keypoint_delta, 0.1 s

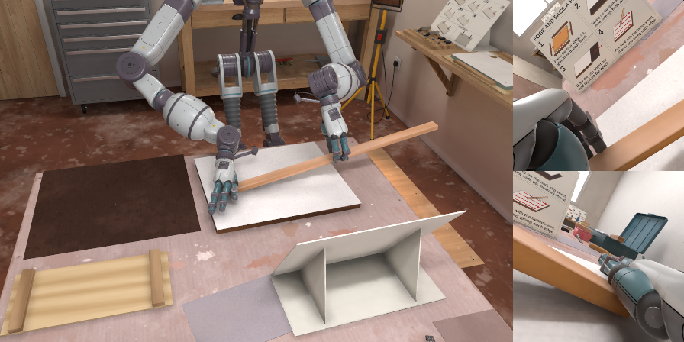R -82 952 1133, 3 89 -45, -19 -44 -88, 32, tips 66 131 91, 37 177 119, 6 189 125. L 285 811 1264, 17 99 1, -28 4 96, 28, tips 22 -32 153, 30 -81 154, 6 -81 154. Base. Camera 1678, 1 57 82, 100 -2 0

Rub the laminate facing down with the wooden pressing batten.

R559530521485500495486491490t501498501i500500500m500499501 L553502512504499488496501516t504472491i499518494m500509497 B500500500
